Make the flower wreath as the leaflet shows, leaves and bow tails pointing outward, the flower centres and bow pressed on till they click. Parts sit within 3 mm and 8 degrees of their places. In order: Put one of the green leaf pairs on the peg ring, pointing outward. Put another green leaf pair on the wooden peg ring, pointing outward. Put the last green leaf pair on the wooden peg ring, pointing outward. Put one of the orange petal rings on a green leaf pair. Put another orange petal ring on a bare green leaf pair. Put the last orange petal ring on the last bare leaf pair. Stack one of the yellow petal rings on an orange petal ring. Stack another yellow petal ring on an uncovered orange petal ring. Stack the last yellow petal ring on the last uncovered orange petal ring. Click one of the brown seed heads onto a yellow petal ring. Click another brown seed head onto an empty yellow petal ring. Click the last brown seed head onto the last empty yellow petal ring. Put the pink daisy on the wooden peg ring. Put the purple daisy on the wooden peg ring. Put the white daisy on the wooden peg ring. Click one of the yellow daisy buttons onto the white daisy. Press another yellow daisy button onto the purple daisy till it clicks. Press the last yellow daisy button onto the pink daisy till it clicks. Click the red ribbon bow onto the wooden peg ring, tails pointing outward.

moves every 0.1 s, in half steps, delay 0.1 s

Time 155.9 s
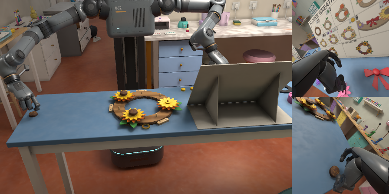C529 R369639480500600500575500434025t517518607i527575609m506544574r487540566e361574580 L588626524500600501431500572012t517474607i526434609m506457575r487459567e605555623

R501524498
R500524500
R502522501
R500520500
R500516500499500502500
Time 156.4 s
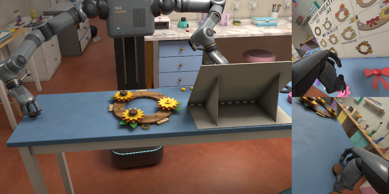C529 R369645480500600500575500434025t517518607i527575609m506544574r487540566e362577578 L588626524500600501431500572012t517474607i526434609m506457575r487459567e605555623

R500510500
hold
hold
Rt500502500i500497500
Rt500505500i499495500
hold
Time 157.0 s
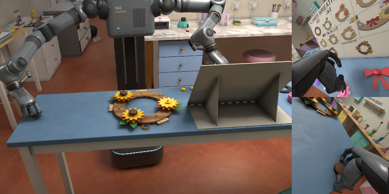C529 R369647480500600500575500434022t517520607i526573609m506544574r487540566e363577578 L588626524500600501431500572012t517474607i526434609m506457575r487459567e605555623

Ri499495500
Rt500499500i500498499
Rt501502499i500496498m500500498r500500498
Rt501506498i500494497m500500497r500500497
Rm500500497
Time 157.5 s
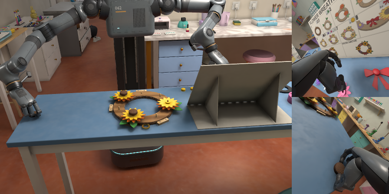C529 R369646480499600500575500434019t517521607i526570608m506544573r487540565e363577579 L588626524500600501431500572012t517474607i526434609m506457575r487459567e605555623

Rt501508499i500493498m500500497r500500497
Rm500500497r500500497
Rm500500497r500500497
Ri499492498m500500497r500500497
Rm500500497
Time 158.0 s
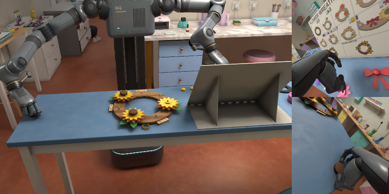C529 R369646480499600500575500434018t517522608i526570608m506544568r487540561e363577579 L588626524500600501431500572012t517474607i526434609m506457575r487459567e605555623

R500500500t501507498m500500497r500501497
R500492500
R504482501m500501498
R524470501m500501498r500501499
R549462501
